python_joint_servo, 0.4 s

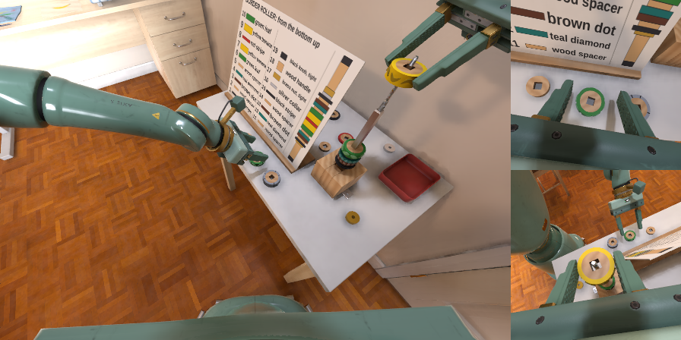R joints 88 56 -37 99 -101 130 -98, 479 -237 1024, -19 68 -71, 96 27 0, 48. L joints 111 26 -121 106 58 -23 -131, 552 -23 760, 30 -64 -71, -91 -42 0, 62. Torso joints 168. Base. Camera 217 -3 1184, 53 -2 -85, -5 -100 0
right.servo_j([1.527, 0.972, -0.652, 1.724, -1.765, 2.275, -1.711])
right.gripper.move(0.048)
left.servo_j([1.938, 0.445, -2.106, 1.845, 1.011, -0.409, -2.295])
left.gripper.move(0.062)
torso.move(0.168)
base.move(0.000, 0.000, 0.000)

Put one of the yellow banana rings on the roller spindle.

right.servo_j([1.356, 1.013, -0.643, 1.786, -1.749, 2.139, -1.730])
right.gripper.move(0.038)
